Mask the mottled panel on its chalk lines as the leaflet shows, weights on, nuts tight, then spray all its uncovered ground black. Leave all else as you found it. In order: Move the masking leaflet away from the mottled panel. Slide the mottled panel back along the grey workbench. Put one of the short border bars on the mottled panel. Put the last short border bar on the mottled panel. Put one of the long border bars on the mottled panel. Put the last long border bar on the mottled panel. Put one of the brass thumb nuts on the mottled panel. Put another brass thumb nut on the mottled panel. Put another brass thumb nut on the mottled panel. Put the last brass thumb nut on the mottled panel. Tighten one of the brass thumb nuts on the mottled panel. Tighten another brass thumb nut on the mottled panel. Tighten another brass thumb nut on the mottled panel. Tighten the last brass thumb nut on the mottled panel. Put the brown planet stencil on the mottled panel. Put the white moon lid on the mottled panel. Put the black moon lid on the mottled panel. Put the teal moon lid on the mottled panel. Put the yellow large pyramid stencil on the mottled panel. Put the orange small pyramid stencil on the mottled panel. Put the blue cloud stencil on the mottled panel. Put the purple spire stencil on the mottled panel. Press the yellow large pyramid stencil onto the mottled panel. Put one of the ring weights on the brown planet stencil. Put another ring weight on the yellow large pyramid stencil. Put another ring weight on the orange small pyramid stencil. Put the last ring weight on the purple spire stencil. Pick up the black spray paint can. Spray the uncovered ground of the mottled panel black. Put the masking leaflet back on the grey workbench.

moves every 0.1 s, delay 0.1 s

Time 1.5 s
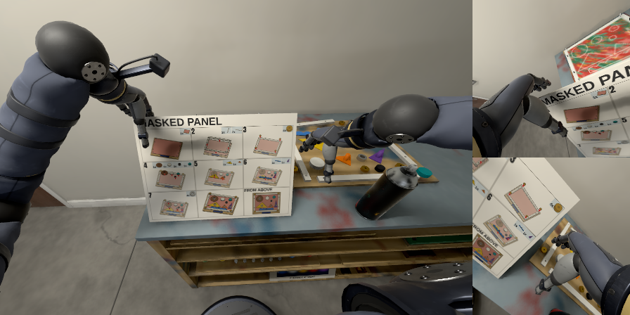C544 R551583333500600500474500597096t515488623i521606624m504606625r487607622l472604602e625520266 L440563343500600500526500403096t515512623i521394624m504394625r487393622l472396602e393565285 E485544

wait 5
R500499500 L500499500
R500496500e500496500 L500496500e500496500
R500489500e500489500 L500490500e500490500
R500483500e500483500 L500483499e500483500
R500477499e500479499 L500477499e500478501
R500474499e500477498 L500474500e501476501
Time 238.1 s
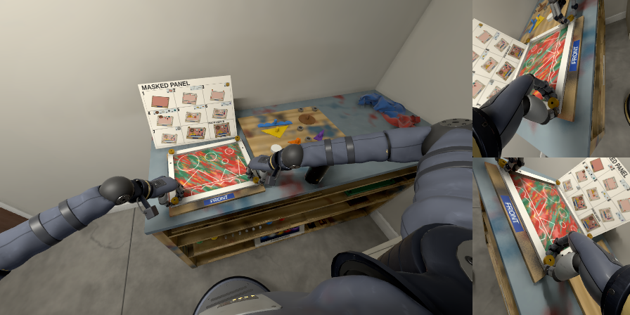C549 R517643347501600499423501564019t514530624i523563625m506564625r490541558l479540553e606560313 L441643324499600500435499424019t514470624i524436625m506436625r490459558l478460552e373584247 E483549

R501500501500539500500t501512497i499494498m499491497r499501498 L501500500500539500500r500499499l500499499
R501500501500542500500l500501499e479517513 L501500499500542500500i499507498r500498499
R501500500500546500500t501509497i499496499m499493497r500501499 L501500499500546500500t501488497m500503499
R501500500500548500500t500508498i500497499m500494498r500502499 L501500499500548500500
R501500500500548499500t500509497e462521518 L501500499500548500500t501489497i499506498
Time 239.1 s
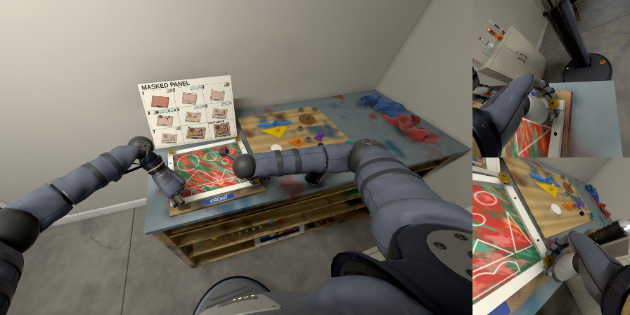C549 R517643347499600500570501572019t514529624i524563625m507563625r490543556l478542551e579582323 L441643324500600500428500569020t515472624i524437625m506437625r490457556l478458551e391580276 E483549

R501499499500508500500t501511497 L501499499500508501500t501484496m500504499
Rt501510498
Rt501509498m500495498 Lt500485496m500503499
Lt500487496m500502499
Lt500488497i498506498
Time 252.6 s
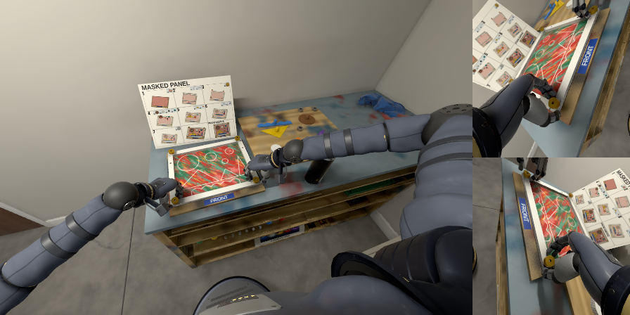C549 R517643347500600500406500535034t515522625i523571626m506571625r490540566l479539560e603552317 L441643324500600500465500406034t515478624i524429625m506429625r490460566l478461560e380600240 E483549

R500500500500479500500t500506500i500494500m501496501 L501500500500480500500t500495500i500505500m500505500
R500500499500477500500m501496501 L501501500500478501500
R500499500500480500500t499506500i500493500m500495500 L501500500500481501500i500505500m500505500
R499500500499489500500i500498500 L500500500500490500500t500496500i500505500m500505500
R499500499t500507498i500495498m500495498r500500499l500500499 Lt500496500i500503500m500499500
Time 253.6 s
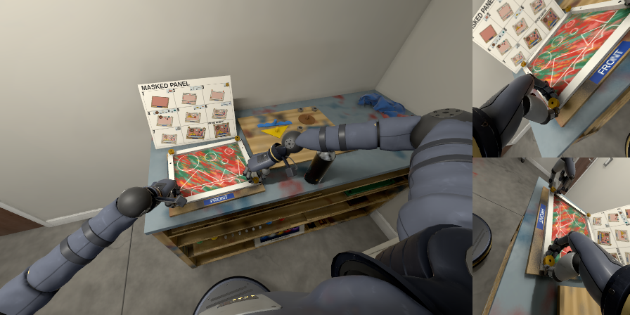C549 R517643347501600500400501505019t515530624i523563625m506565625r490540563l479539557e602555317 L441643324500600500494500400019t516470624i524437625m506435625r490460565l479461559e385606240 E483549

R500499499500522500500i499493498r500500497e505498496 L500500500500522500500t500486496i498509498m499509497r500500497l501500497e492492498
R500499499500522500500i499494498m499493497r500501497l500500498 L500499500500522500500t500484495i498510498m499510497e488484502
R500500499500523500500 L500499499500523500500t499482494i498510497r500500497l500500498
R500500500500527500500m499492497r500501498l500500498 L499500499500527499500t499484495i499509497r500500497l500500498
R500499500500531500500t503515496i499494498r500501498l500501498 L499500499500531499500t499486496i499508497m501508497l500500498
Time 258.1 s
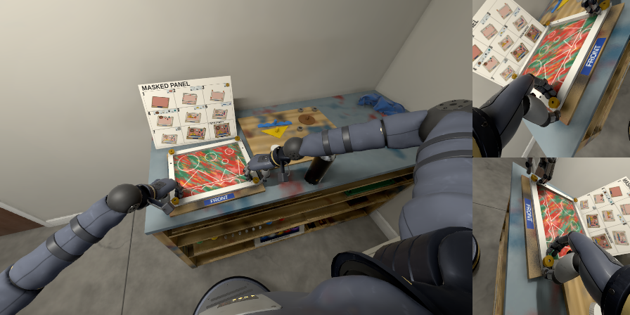C549 R517643348501600500403500526034t515522624i523571625m506571625r490540566l479539559e602551317 L441643324500600500474500403034t515478624i524428625m506429625r490460566l479461559e382602240 E483549

R501500500500477500500t500504500i500496500m500495500 L501500500500478500500i500504500m500505500
R499500499500484500500t500504500i500496500m500494500 L500500500500484500500t500496500i500505500m500505500
R499499499500493500500t500504500i500496500 L499501500500493501500t500496500i500504500m500504500
Ri500496500m500499499 L500500499500499501500t500496500i500504500m500500499
R500500500500501500500i500499500m500497499 L500500499500502500500t500495499i499501500m500503499r500500499
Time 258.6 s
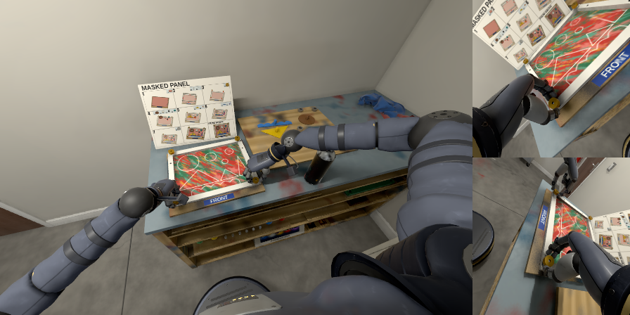C549 R517643347501600500400501495023t515527624i523566625m506565626r490540566l479539559e601557317 L441644324500600500505500400023t515472624i524434625m506435626r490460566l479461559e387608240 E483549

R500500500500509500500t501513496i499495498m500492496r500500498l500500499 L500500499500509500500t501489496i499505498m500506497r500500497l500499498
R500500500500518500500t502523492i499491497m499487495r500500497l501500497 L500500500500518500500t501487496i499507498m500509497l501500497
R500500500500523500500t503523492i499491497 L500500500500523500500r500500497l501499497
R500499499500523500500t502520493r500500497l501501497e503491498 L500499499500523500500t501485496i499508498m500509497r500500497l501499498
R500499499500522500500t501513496i499495499m500490497r500500497l501500497e507505493 L501499499500522500500t501484495i498508498r500500497l501499498
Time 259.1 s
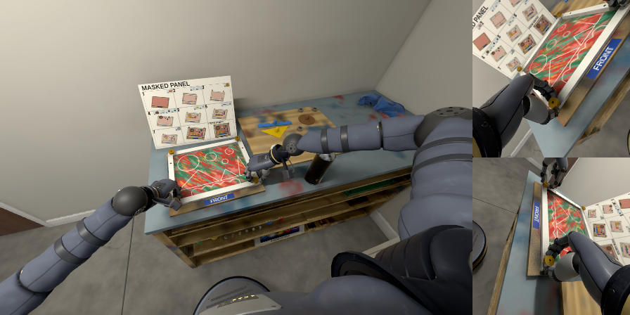C549 R517644348501600500402501518018t515530624i523563624m506564625r490540563l479539557e602554317 L441644324500600500482500402019t516469624i524435625m506436625r490460563l479461556e383604240 E483549

R500500499500522500500t501512497m500491497e510517490 L501499500500522500500i498509497m499510496r500500497l500500498
R500500499500525500500r500500497l500500498 L501500499500525499500i498508498m500509497r500500497l500500498
R501500499500529500500t501514496l500500498 L501500499500529499500t500486496i499507498m500508497l500500498
R501500500500532500500r500501497 L501499500500531500500r500499497l500499498
R501500500500536500500t501513496l500501498 L501500499500535500500
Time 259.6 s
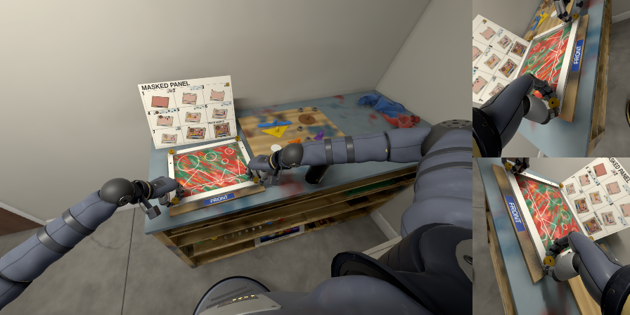C549 R517643347501600500420501560018t515530624i523563625m506564625r490540559l479539553e606560313 L441643324500600500440500420018t516469624i523436625m506436625r490460559l479460553e378596242 E483549

R501500500500541500500t501512497i500496499 L501500499499541500500l500499499
R501500500500546500500t501511497m500492497r499501499 L501500499499545500500r499499499l500499499
R501500500500548500500t501510497i500497499l500501499 L501500499500547500500
R501500499500548499500r500501499e466522518 L501500499500548499500
R501500499500548499500t500509498m500493498r500502499 L501499499500549499500t501487496i499505499m500507498r500498499
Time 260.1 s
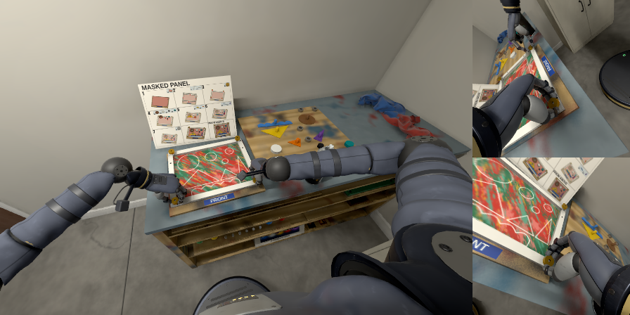C549 R517643348499600499485501599019t515530624i524563625m506564625r490541557l479541551e600573315 L441643324499600500401499485018t515470624i524436625m506436625r490458556l478458551e381592254 E483549

R501500499500549499500l500501500e460521516 L501499499500549500500
R501500499500549499500t500511497m500492497 L501500499500548501500
R501500499500543499500 L501500499500543501500
R501500498499533499500t499507498i499499500m499495498e474508507 L500499499500534501500t500488497i499504499m500505498
R501499498499522500500e483497508 L500499498500523501500t500489497m500504498
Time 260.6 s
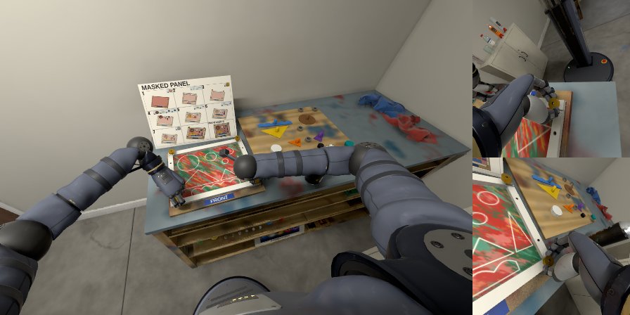C549 R517643348499600500568500574019t516529624i524563625m507564626r490543556l478542551e580584322 L441644324500600500426500567019t515471624i524437625m506437625r490457556l478458551e393588273 E483549

R501499498500510500500t499508498i499498499m499494498
Rt499509498i500496499m500493498 Li500503499
Rt499511497m500493497 L500499499500500500500t499489497m500504499
Ri499496499
hold
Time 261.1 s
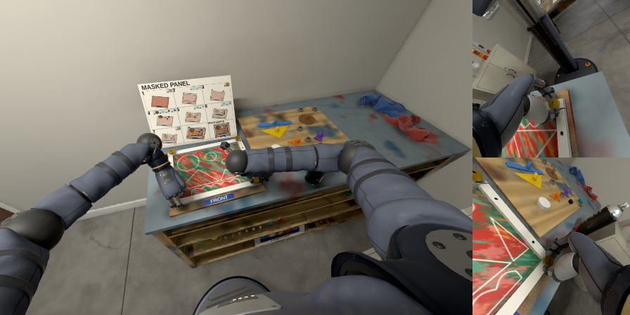C549 R517643347499600500581500558019t516529624i524563625m506564626r490543556l478542551e575584324 L441643324500600500442500581019t515471624i524436625m506437625r490457556l478458551e397587277 E483549

Rt499510497i499497499
R500499499500500500500
hold
hold
hold
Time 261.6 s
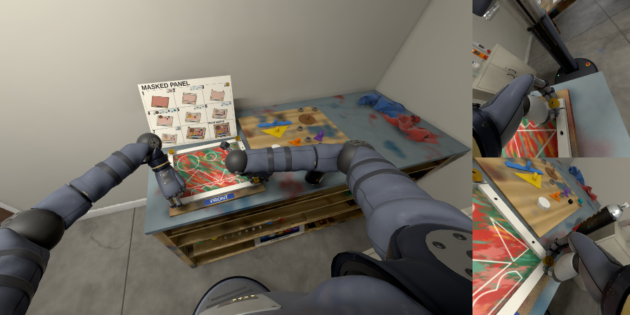C549 R517643348500600500582500558019t515529624i523563625m506564626r490543556l478542551e575584324 L441643324500600500441500581019t515471624i524436625m506437625r490457556l478458551e397587277 E483549

R500499499500500500500
hold
hold
hold
R501499498500499500500t499509498m500494498 Lt500490497
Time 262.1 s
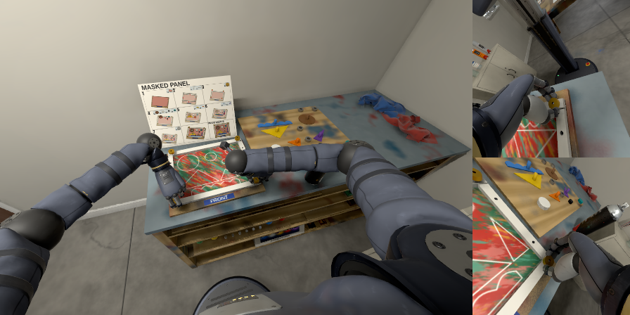C549 R517643348500600500581500558019t515529624i523563625m506564626r490543556l478542551e575584324 L441643324500600500441500581019t515471624i524436625m506437625r490457556l478458551e397587277 E483549

Rt500504499i500499500m500497499 L501500499500499500500t500496499i500501499m500502499
Rt500499500i500501500m500501500 Lt500501500i500499500m500499500
R501500498500499500500t500498500i500502500m500502500 Lt500502500i500498500m500498500
R501500499500490500500t499497500i500503500m500503500 L500499499500491500500t500503500i500497500m500497500
R501500499500479500500t499496500i500504500m500504500 L500500499500479501500t500503500i500496500m500496500
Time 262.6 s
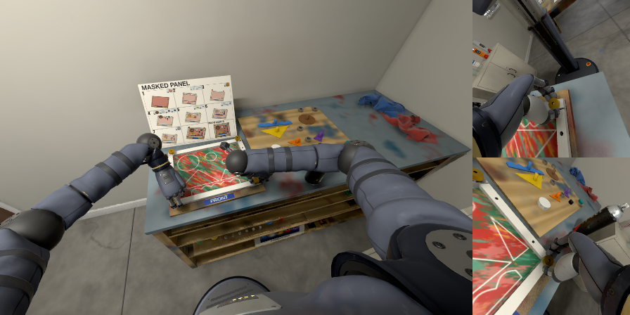C549 R517643347500600500581500559022t516528624i524565625m506566626r490543556l478542551e575584324 L441643324500600500441500580022t515473624i524435625m506436625r490457556l478458551e397587277 E483549

R500499500500467500500t499495500i500505500m500506500r500499502l500499501 L500500499500467501500t500505500i500495500m500494500r500501502l500501501
R500499500500457500500r500499504l501498505e532479494 L500500499501457500500t500503500r500502506l501502505
R500499500500453500500t500498500r500497505l500499503 L500499500501452499500r500502504l500501504
R500499499500452501500i500501500m500500499r500499506l501499505 L500499500500452499500r500503504l500501503
R500500499500452501500l500499504e538478483 L500500500500452500500r500502504l500500502e477503463
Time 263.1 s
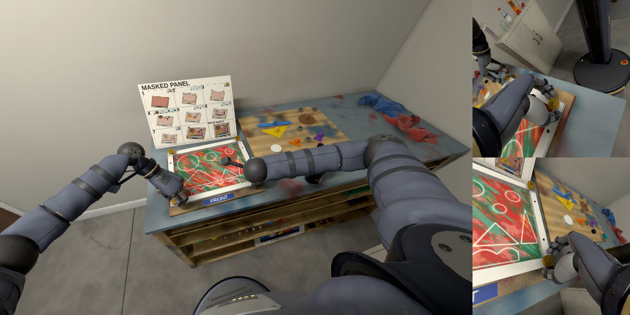C549 R517643348501600499528501596033t515523624i524571625m507572626r490541560l478540554e589576322 L441643324499600500404499528033t515477624i524430625m506429625r490459560l479460555e387592264 E483549

R501500500500452501500r500501503 L500500500501452500500
R501499501500453501500r500500502l500499502 L500500499501453500500l501500502
R500499500500454501500e521479487 L500500499501454499500i500499500r500500502
R500500500500459501500r500499501l501500501 L501499500501459499500l500500502e499514476
R500499501500464501500 L500500501500464500500r500499501
